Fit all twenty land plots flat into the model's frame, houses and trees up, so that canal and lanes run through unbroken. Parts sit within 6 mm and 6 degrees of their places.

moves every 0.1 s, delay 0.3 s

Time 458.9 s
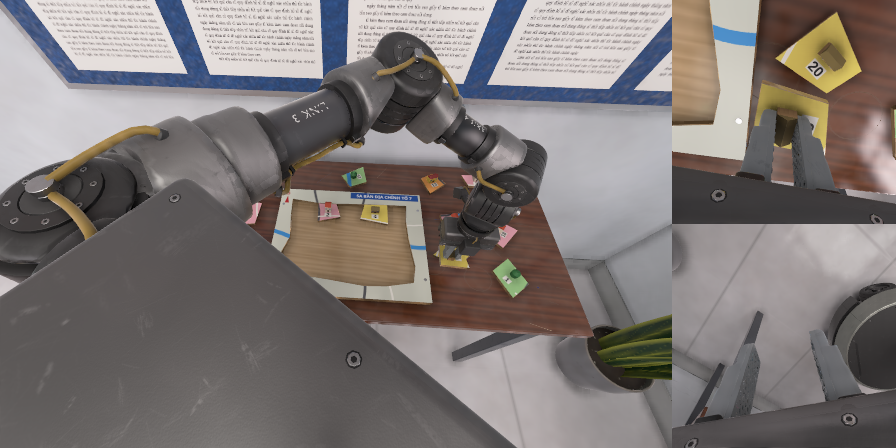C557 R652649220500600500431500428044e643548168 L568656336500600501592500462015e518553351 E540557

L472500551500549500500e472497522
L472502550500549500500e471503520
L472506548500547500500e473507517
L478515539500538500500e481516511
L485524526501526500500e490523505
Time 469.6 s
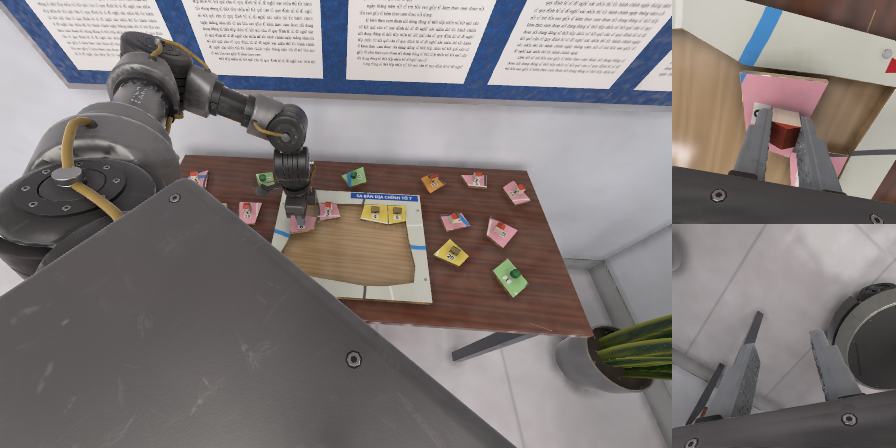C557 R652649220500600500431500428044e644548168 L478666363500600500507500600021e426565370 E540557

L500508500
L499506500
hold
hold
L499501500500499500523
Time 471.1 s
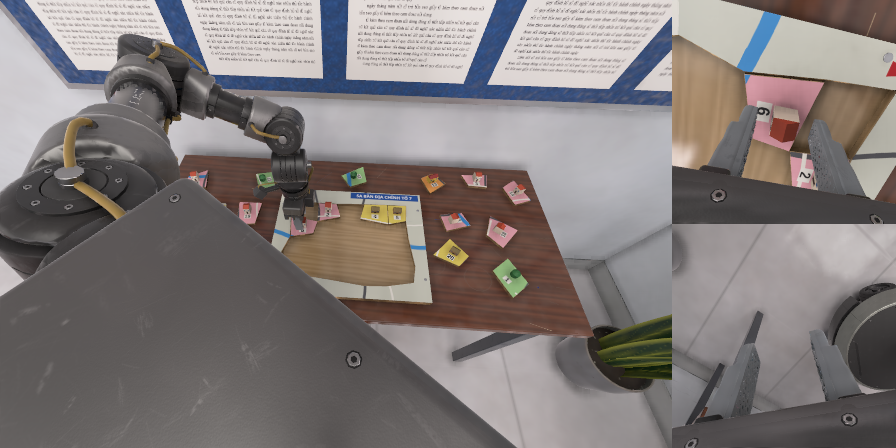C557 R651649220500600500431500428044e643548168 L474663362500600501511499599044e422564368 E540557

L435500480499510500500
L435501480499510500500
L435500480500510500500
L435499479500510500500
L435500479500510501500e455478448
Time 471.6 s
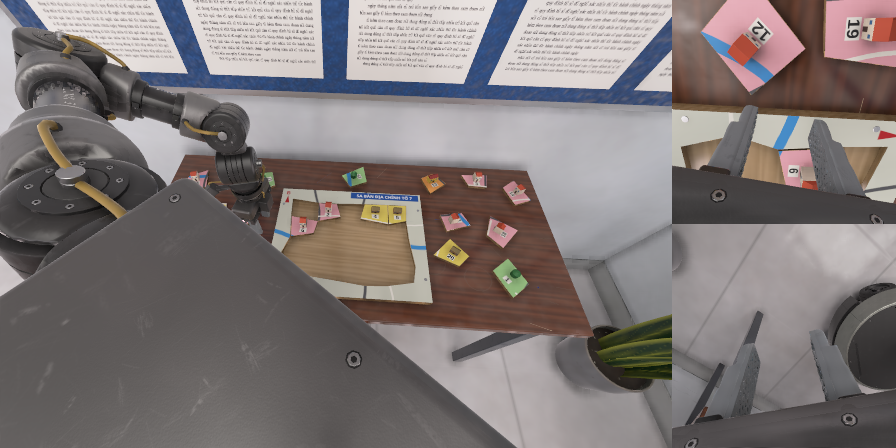C557 R652649220500600500431500428044e644548168 L442659352501600500529500596044e393556353 E540557

L434500480500510500500
L435500480500510500500
L435500479500511500500
L436500480500511500500e478479450
L437500480500510500500e483483454
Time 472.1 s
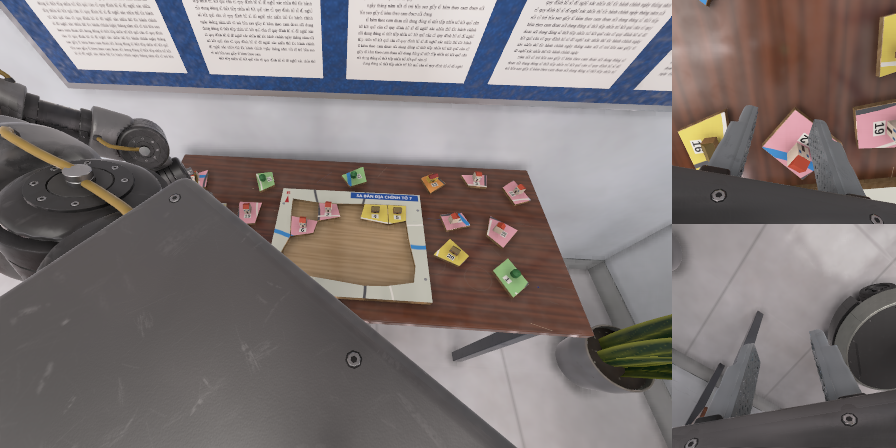C557 R652649220500600500431500428044e644548168 L409658342500600500545500589044e372545327 E540557

L444500482500509500500e488487462
L453500485500508500500
L467499490500505500500
L479499494500503501500
L491500498
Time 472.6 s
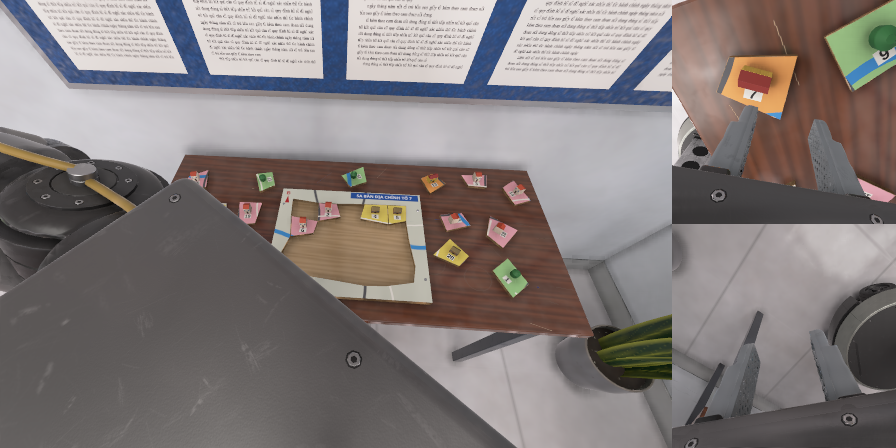C557 R652649220500600500431500428044e644548168 L384659334501600500558500582044e364536307 E540557

hold
L500500500
hold
hold
L503510498
L506521496
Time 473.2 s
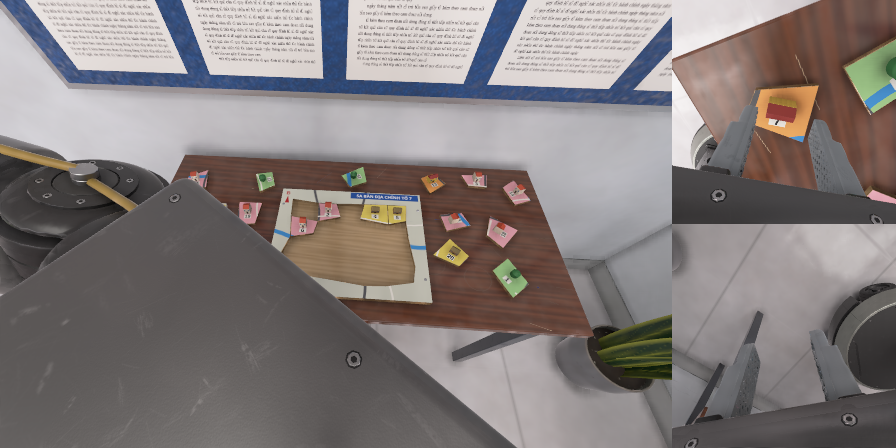C557 R652649220500600500431500428044e644548168 L378659333500600500560500580044e363535305 E540557

L506529496
L504530497e502524513
L502524498
L501515499
L501506499
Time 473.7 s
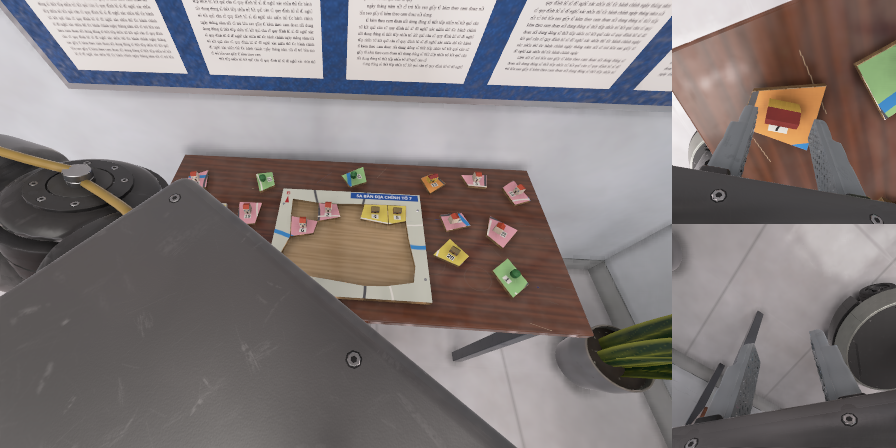C557 R652649220500600500431500428044e644548168 L380670331500600500560500580044e364542310 E540557

L500502499
hold
L500500501501500499478
hold
L500501500500500500500
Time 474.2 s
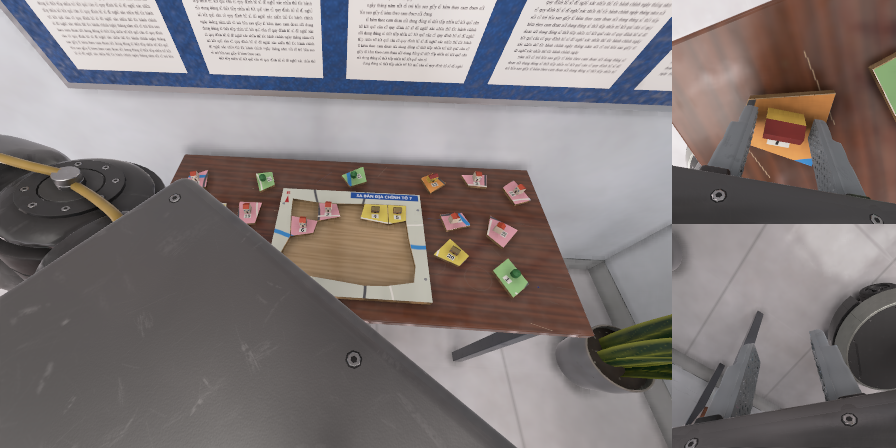C557 R652649220500600500431500428044e644548168 L380672331500600500560500580044e364545312 E540557

hold
hold
hold
L500501499500500500492
hold
hold
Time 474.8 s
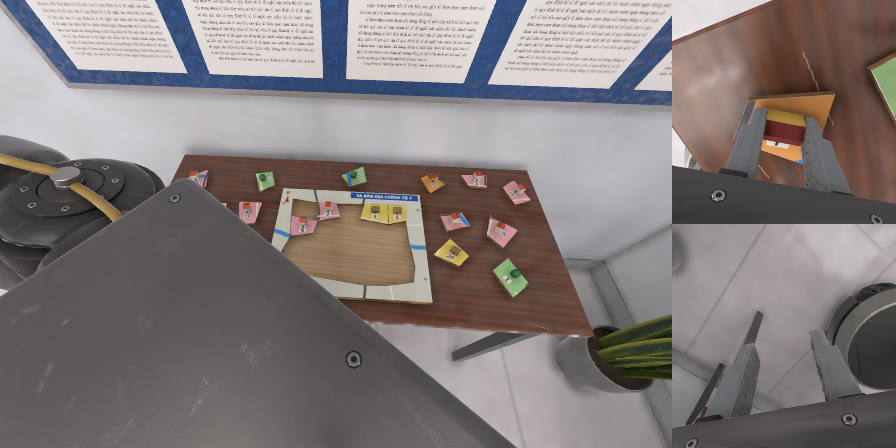C557 R652649220500600500431500428044e644548168 L380672331500600501560499580030e364545311 E540557

L500489499
L502477500
L509463502500503500500
L521456505500507500500
L540466511500511500500e503485505
L555482516500514500500e508503526
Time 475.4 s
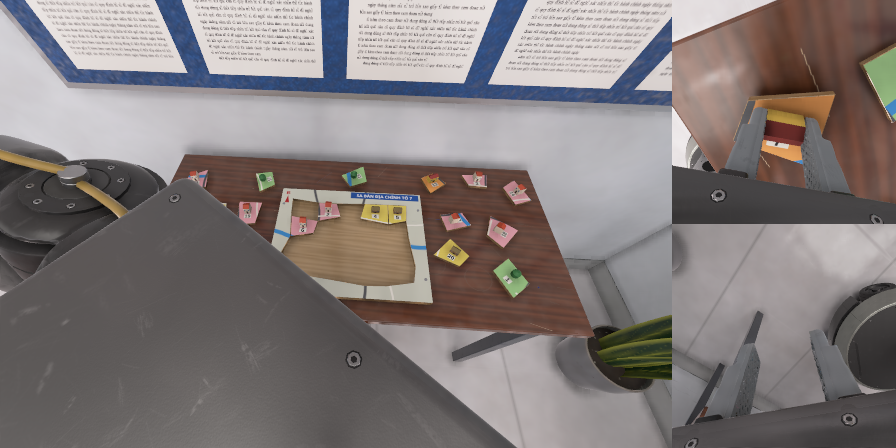C557 R652649220500600500431500428044e644548168 L382664331500600500561499579030e364539308 E540557

L565495519499516500500e513516543
L566499519499517500500
L566500519500517500500
L565499518500516500500
L566500518500516500500
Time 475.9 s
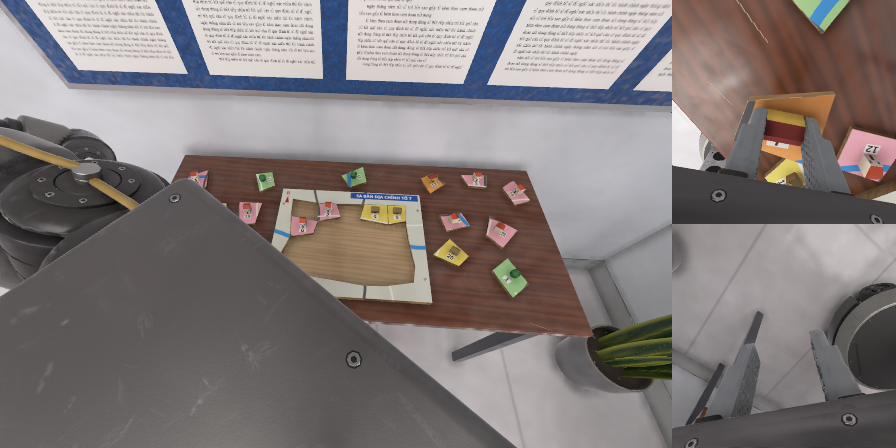C557 R652649220500600500431500428044e644548168 L411655339500600500580500560030e369540321 E540557

L567500518500516500500
L567500518500516500500
L566500518500516500500
L565500518500516500500e559520546
L565499518500516500500e563516541
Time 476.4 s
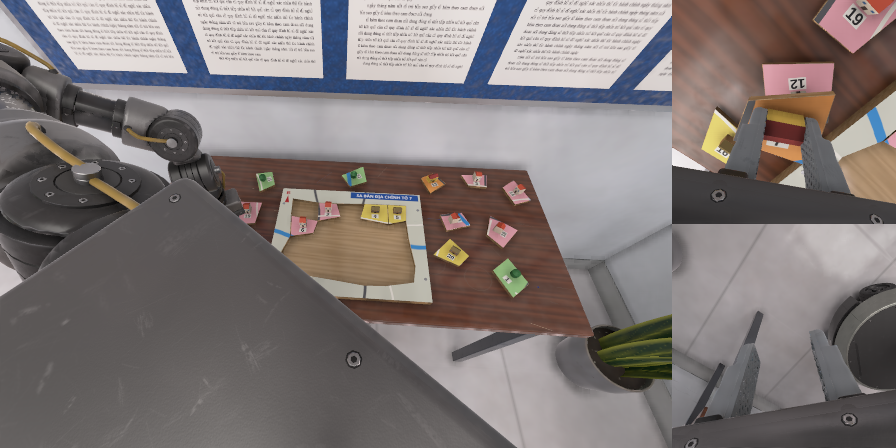C557 R652649220500600500431500428044e644548168 L444655348500600500593500536030e388554348 E540557

L566499519501516500500e565510537
L566500518500516500500
L566501518500517500500
L563505517500516500500
L551514514501512499500
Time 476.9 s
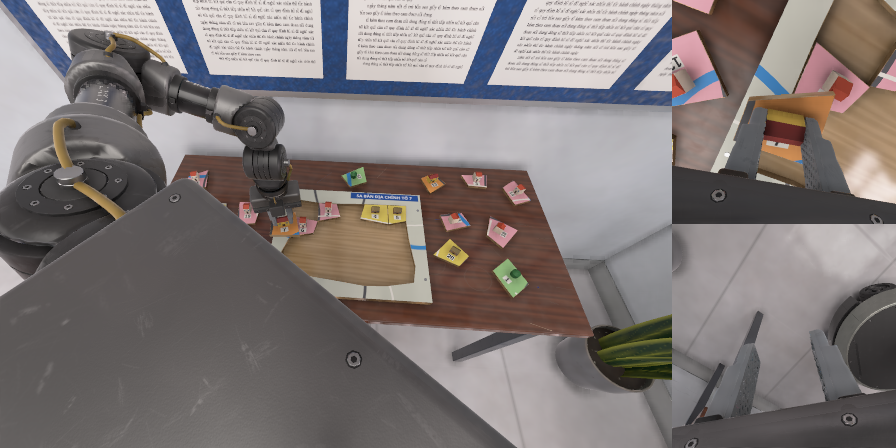C557 R652649220500600500431500428044e644548168 L476655357500600500600500509030e419562368 E540557

L534524509501508500500
L517524504
L505519502500502499500
L499510501
hold
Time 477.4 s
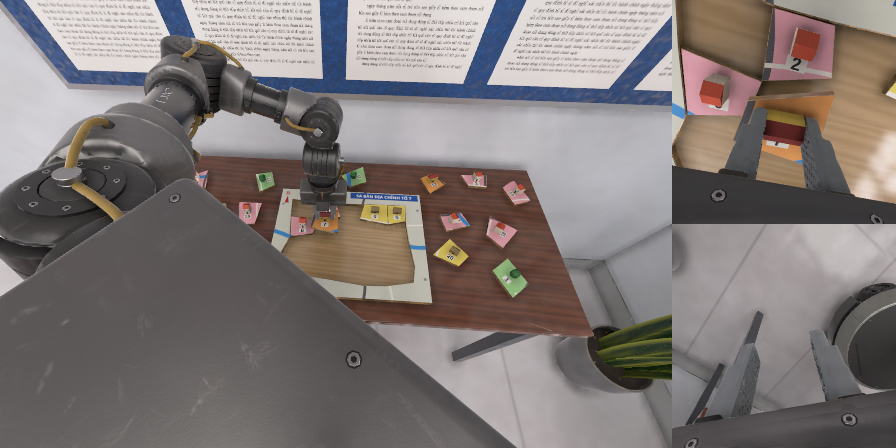C557 R651649220500600500431500428044e643548168 L496663362499600500600501493030e442569373 E540557

hold
hold
L501504499
L502509499500500501500
L501512499
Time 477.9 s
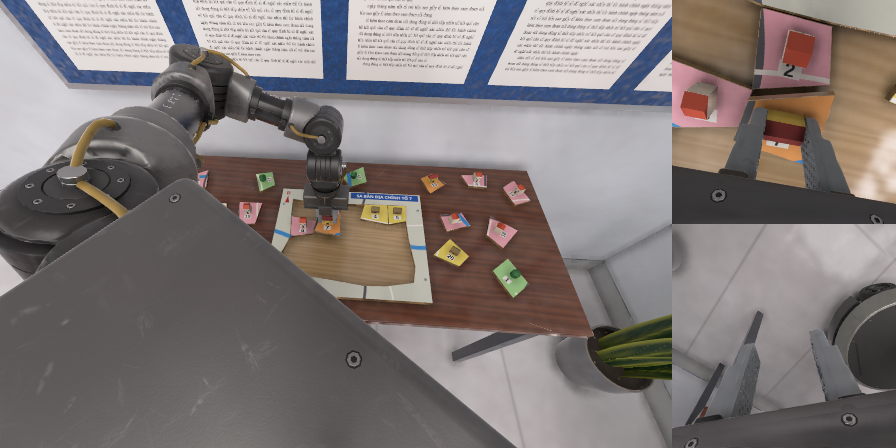C557 R652649220500600500431500428044e643548168 L496665362501600500600499492030e442570372 E540557

L501510500
L499508500
L499505501
hold
L499501501
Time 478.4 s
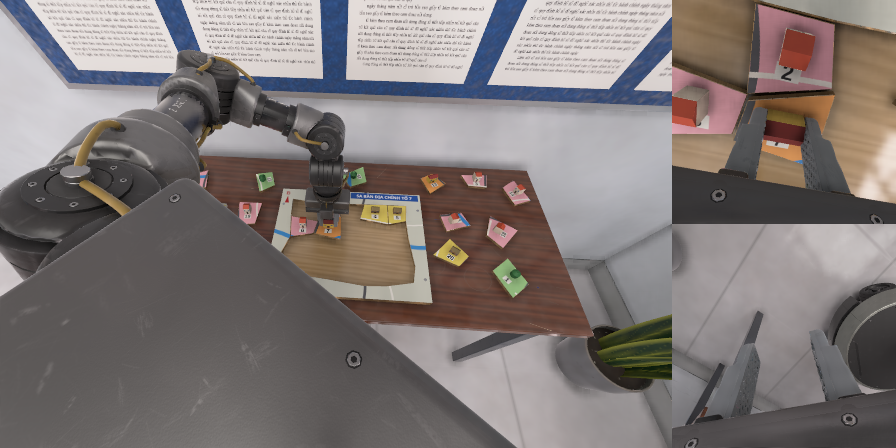C557 R652649220500600500431500428044e643548168 L496670362500600500600500492030e443573372 E540557

hold
hold
L500500500
L500500500500500500515
hold
hold
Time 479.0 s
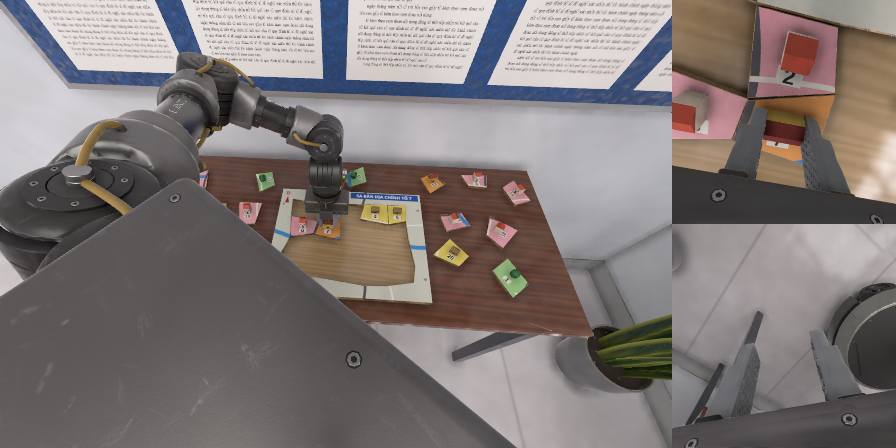C557 R652649220500600500431500428044e644548168 L496671362500600500600500492030e443573372 E540557

hold
L499494499
L497484500
L488474500
L472469500
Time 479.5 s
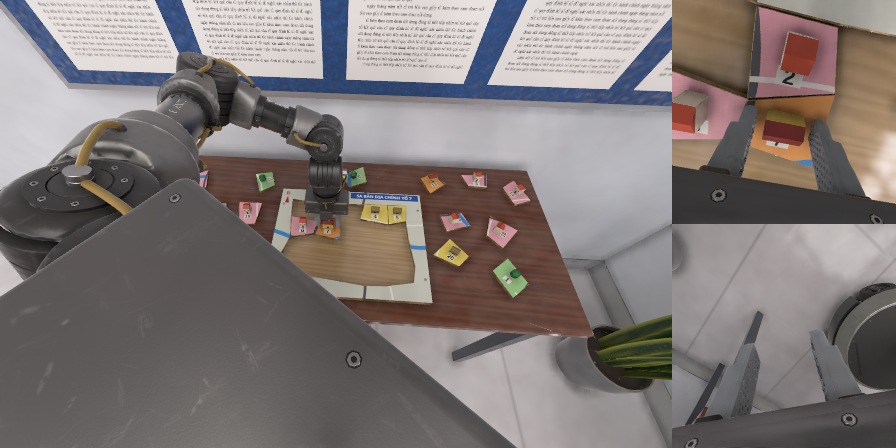C557 R652649220500600500431500428044e644548168 L496669362500600500600500492045e443573372 E540557

L454474501
L442486501e442482487
L435496501e438484481
L433500501
L434500501
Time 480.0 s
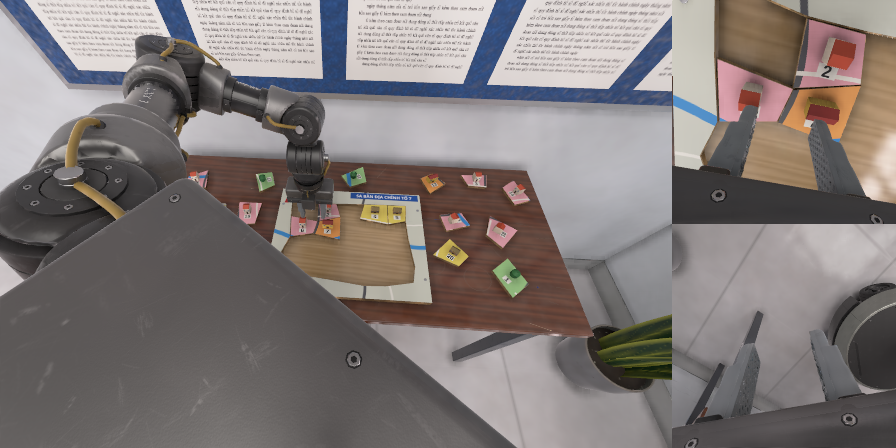C557 R652649220500600500431500428044e643548168 L480658362500600500600500492045e425564370 E540557

L433500500
L434500500
L434500501
L434500501
L434499501
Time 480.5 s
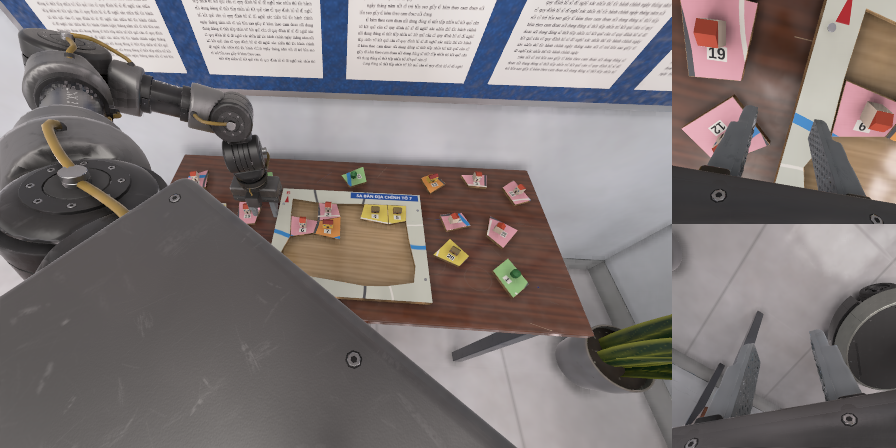C557 R652649220500600500431500428044e644548168 L447658363500600500600500492045e396557355 E540557

L434499501
L434499501
L433500501e477486468
L434500501
L439500501
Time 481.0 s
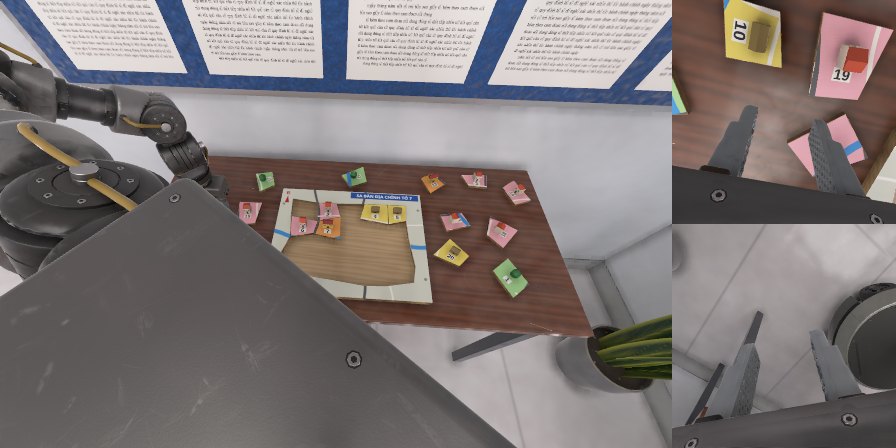C557 R652649220500600500431500428044e644548168 L414658364500600500600500492045e377547337 E540557

L445500500
L459500500
L473499501
L486500500
L494500500
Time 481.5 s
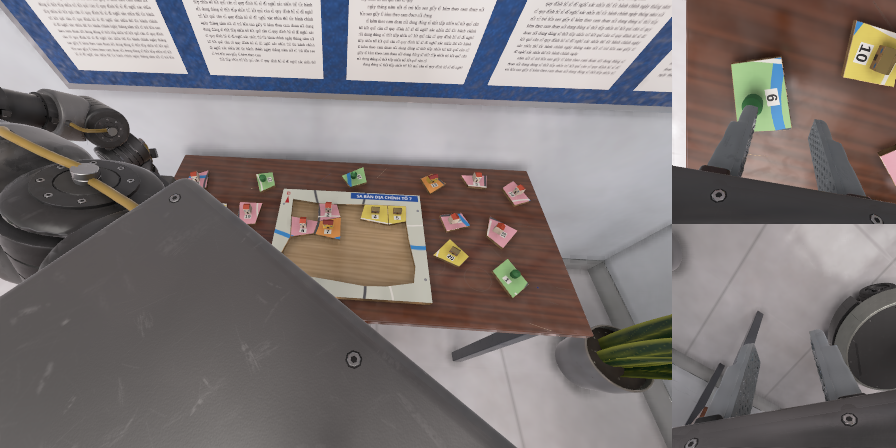C557 R652649220500600500431500428044e644548168 L385659364500600500600500492045e371542326 E540557

hold
hold
L500510497
L499520494
L499529493
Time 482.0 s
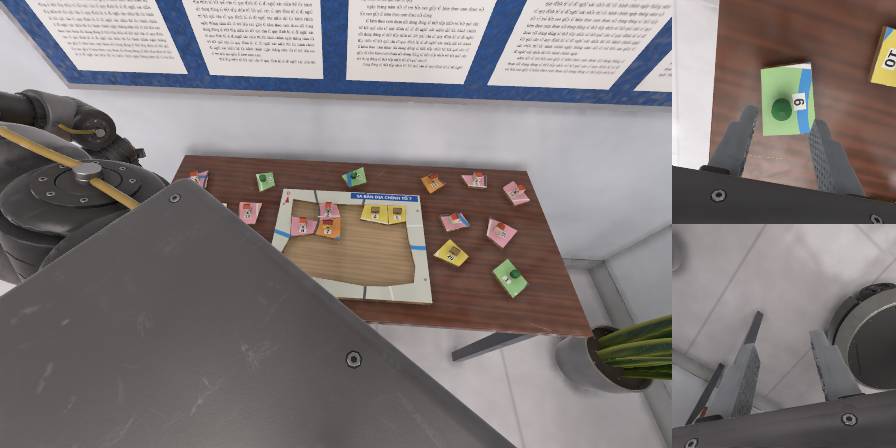C557 R652649220500600500431500428044e644548168 L382659364500600500600500492045e371542325 E540557

L500530495
L500525497e506513513
L500515499
L500506500
hold
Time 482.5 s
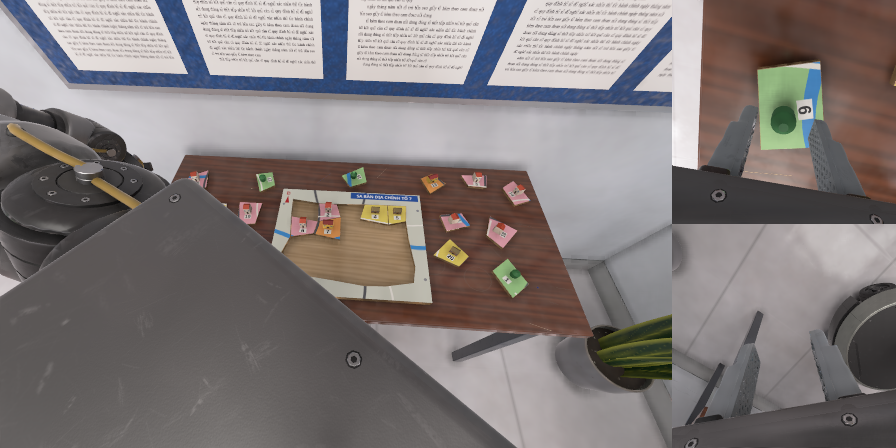C557 R652649220500600500431500428044e644548168 L381672362500600500600500492045e374547331 E540557

hold
L500500500500500500469
hold
L500501500
hold
hold
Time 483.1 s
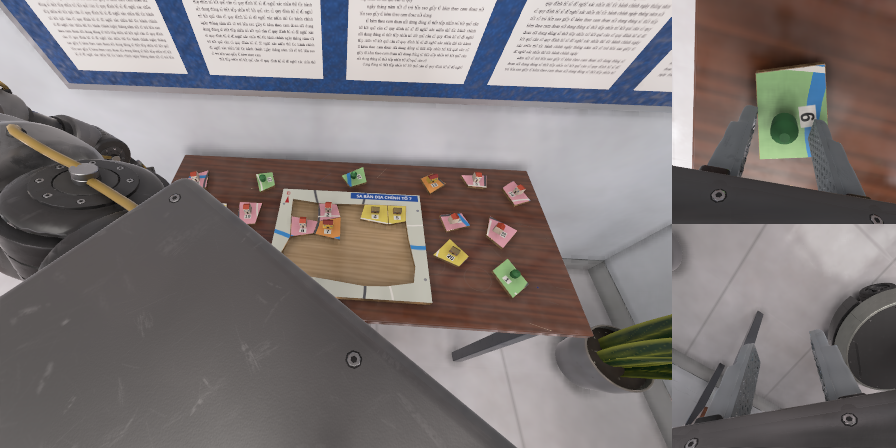C557 R652649220500600500431500428044e644548168 L381672362500600500600500492042e375548332 E540557

hold
L500500500500500500492
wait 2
L500489500
L502476500500501500500
L510462499501505500500
L522457499500510500500
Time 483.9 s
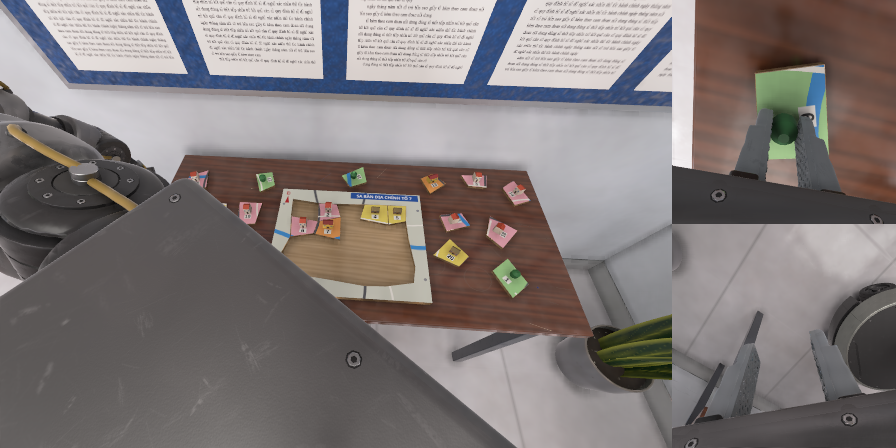C557 R652649220500600500431500428044e644548168 L381671362500600500600500492021e374547331 E540557

L541466499500517500500
L558482500499523500500
L568495500499525500500e512512523
L569500500499526500500
L569501500500526500500
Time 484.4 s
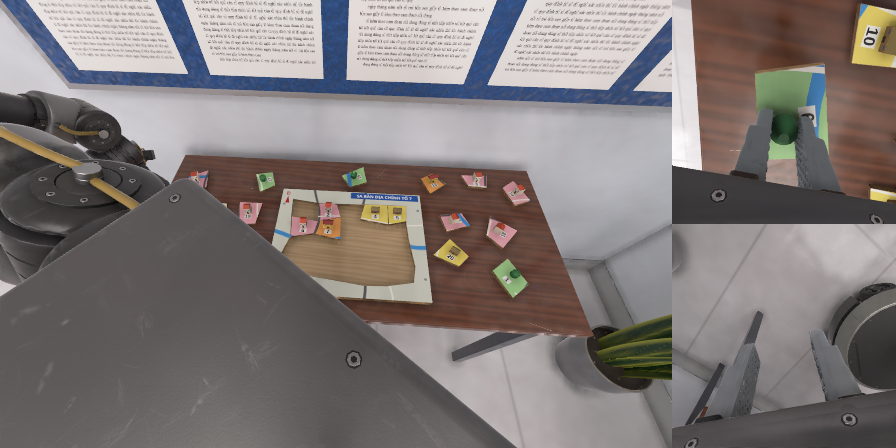C557 R652649220500600501431501428044e644548169 L396655362500600501596500471021e371541327 E540557

L569500499500526500500
L569500499500525500500
L569500499500525500500
L569500500500525500500
L568500499500525500500e553520542
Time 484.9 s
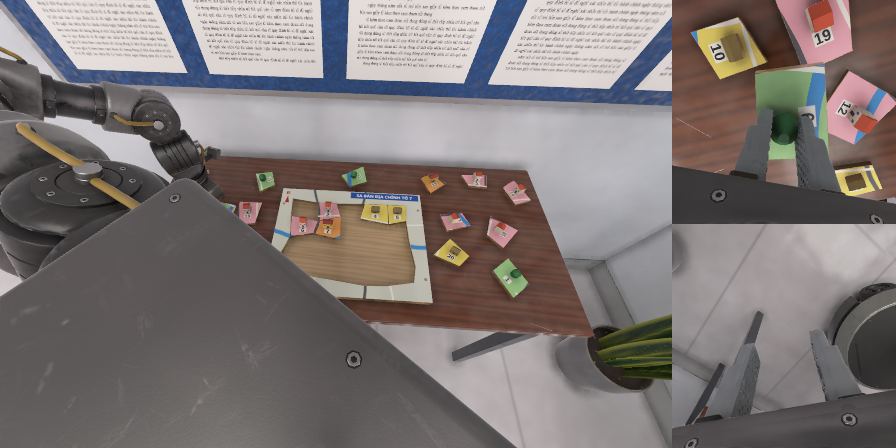C557 R652649220500600500431501428044e644548168 L427655361500600500577501436021e383550344 E540557

L568500499500525500500e558518540
L568500499500526500500
L569500499500526500500
L569500499500525500500e570509528
L569500499500525500500e574498525
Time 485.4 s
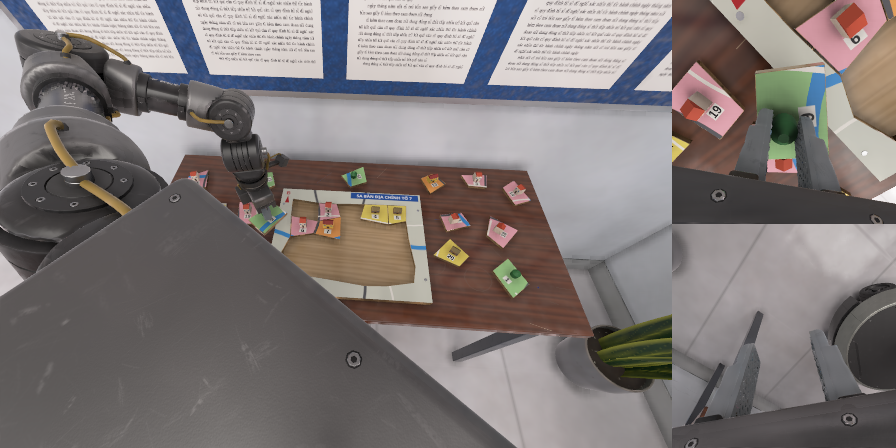C557 R652649220500600500431500428044e644548168 L461655361500600501542501409021e410561363 E540557

L568500499500525500500e576493519
L568499499500525500500e573496512
L569499499500526500500e570499506
L569501499500526499500e569502500
L565505500500524499500e563502496
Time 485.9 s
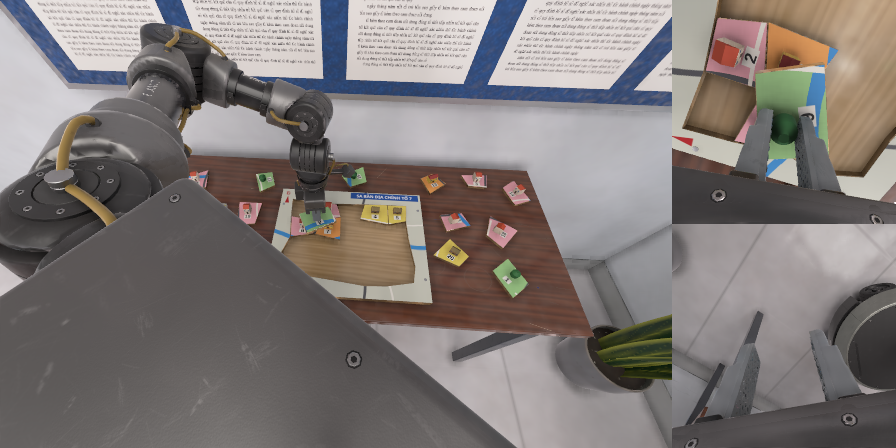C557 R652649220500600500431500428044e644548168 L495655360500600500499500400021e446562374 E540557

L553515499500519499500e553510492
L536523500500513500500
L518525500500507500500
L505519501
L498510500
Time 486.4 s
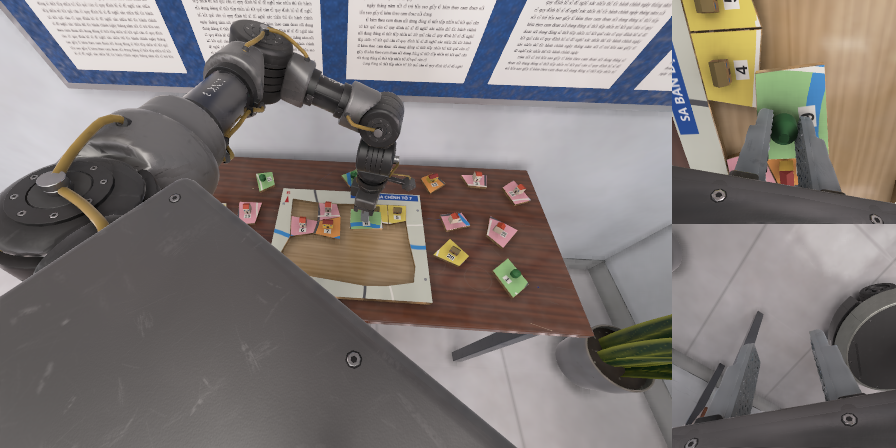C557 R651649220500600500430500428044e643548168 L526659359499600500461500408021e474565372 E540557

hold
hold
hold
L501504499
L501509499
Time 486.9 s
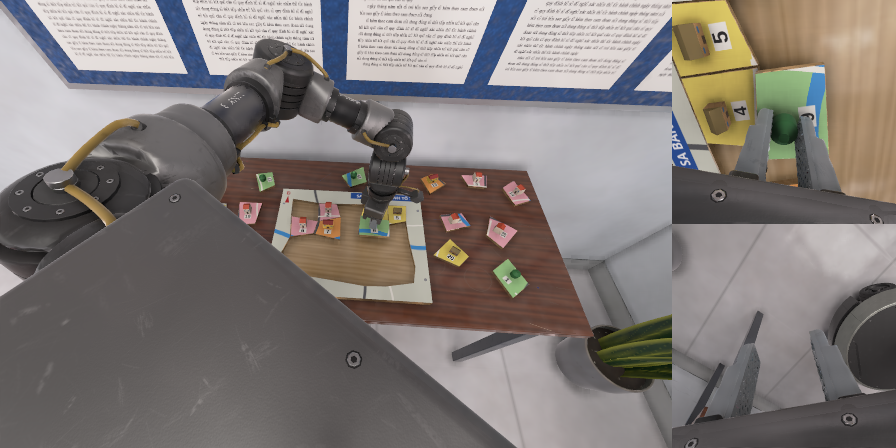C557 R652649220500600500431500428044e644548168 L529666359500600500457500410021e477568371 E540557

L500511499
L500510500
L500507500
L500505500
hold
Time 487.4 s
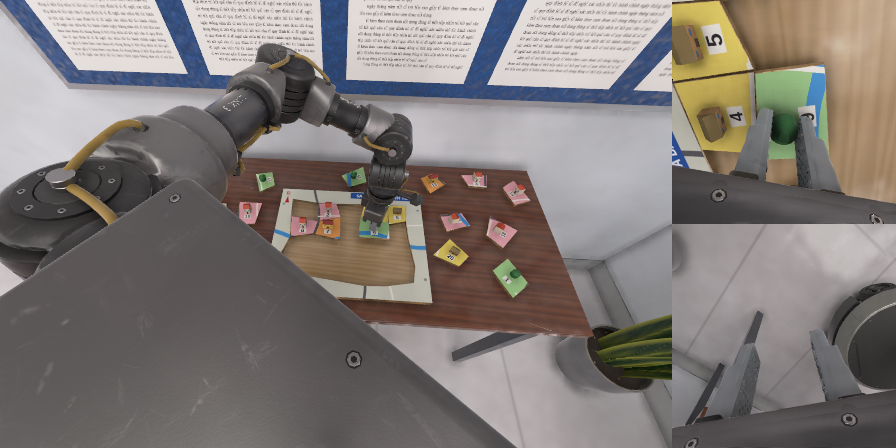C557 R652649220500600500431500428044e644548168 L529669359499600500457500410021e477571370 E540557

hold
L500501500500500500524
hold
hold
hold
hold
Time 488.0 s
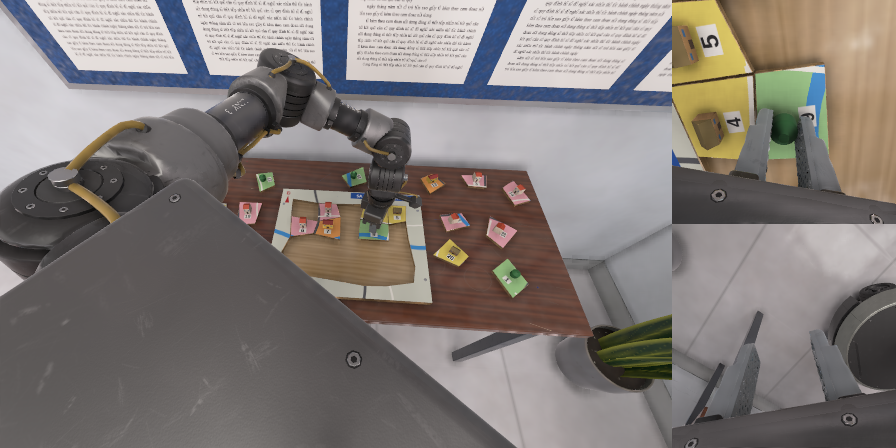C557 R652649220500600500431500428044e644548168 L529670359500600500457500410021e478571370 E540557

hold
L499498500
L498489500
L494479501
L480471504500498499500
L463471506500496500500
